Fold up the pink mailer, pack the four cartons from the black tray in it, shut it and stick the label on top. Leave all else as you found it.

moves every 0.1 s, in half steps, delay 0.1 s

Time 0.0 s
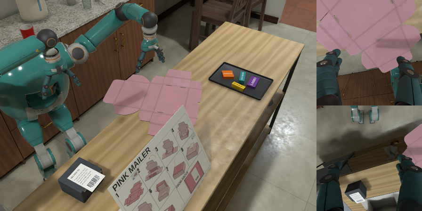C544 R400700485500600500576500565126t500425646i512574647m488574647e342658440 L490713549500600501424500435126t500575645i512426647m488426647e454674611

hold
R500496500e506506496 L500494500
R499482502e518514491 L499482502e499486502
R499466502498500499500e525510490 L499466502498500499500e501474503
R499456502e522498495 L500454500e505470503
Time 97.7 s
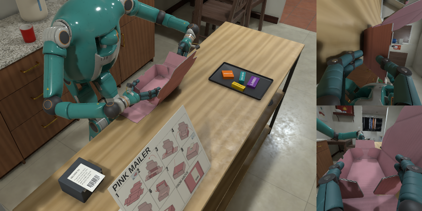C544 R488731529564502577577491437116t500433646i512566647m488566647e378740500 L528737596462533414482406472029t500524645i512477647m488477647e501726702

Ri500496500m500496500
Rt500500501i500497501m500496501
R501512503499500497500t500508502i500489501m500488501
Rt500520502i500480501m500479501e503512513
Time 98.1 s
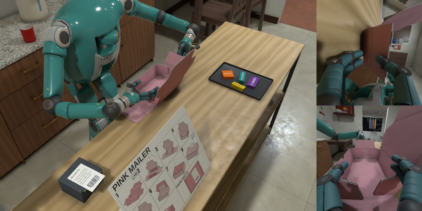C544 R488731529563502577577491437101t500441646i512559647m488559647e378740500 L528737596462533414482406472029t500524645i512477647m488477647e501726702

R499512502t500523500i500480500m500480501
R499512502t500519498i500483499m500483499
Rt500516496i500485497m500484497
R502510501500500500500t500515495i500485496m500484496
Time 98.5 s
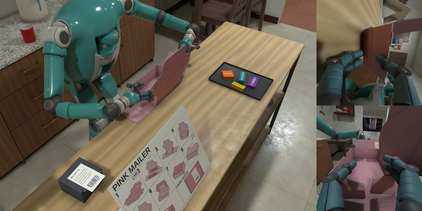C544 R488732529563501577577490437058t500463647i512538647m488538647e378741501 L528737596462533414481406472029t500524645i512477647m488477647e501726702

Rt500515495
R500508500500500500500t500503499i500499500m500499500e503508508
Rt500494502i500506502m500506502
R500506500500500500500t500488502i500509502m500509502
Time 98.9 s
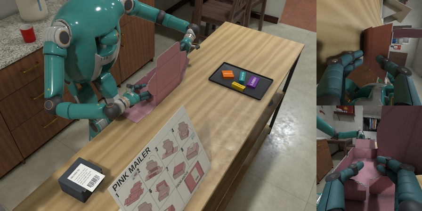C544 R488732529563501577577489437028t500479642i512524644m488524644e378742502 L528737596462533414482406472029t500524645i512477647m488477647e501726702

R502508501t500489502i500508502m500509502
Rt500491501i500507501m500507501
R500510500500500500500t500492501i500505500m500506500
Ri500504500e500510509
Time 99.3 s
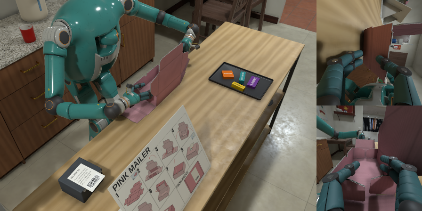C544 R488732529563501577577488437048t500468645i512534647m488533646e378742502 L528737596462533414481406472029t500524645i512477647m488477647e501726702

R499512502t500495500m500504500
Rt500495500i500502500
hold
R499514502498500499500t500508500i500487500m500488500
